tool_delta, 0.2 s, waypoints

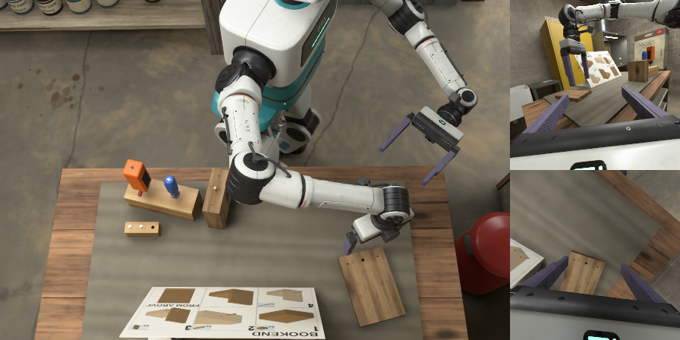R 248 1286 365, 0 100 1, 91 0 42, 128. L 353 1291 569, -70 0 -71, -71 0 70, 128. Base. Camera 1401, -3 92 40, 100 3 0

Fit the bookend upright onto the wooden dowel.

R460474554500499520499 L500500500500500500500 B500500500
